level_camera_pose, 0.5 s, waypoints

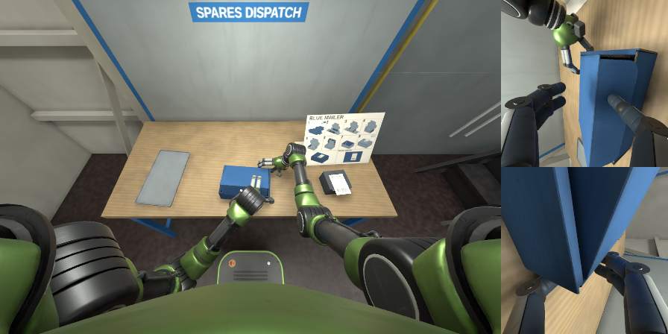R 63 815 503, -84 53 10, -52 -85 6, 25, tips 0 -22 145, 12 19 146, -12 21 147. L 26 705 341, 14 56 82, -10 83 -55, 62, tips 0 44 145, 12 -36 147, -12 -35 147. Base. Head 0 58. Camera 1668, 0 85 53, 100 0 0
R516704376416553510448415506025t500500500i500500500m500500500 L507676335514556582490583445062t500500500i500500500m500500500 B500500500 E500500

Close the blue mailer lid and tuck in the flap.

R516704374416553509448415506028i500505501 L507675335515553583491585448044t500481499
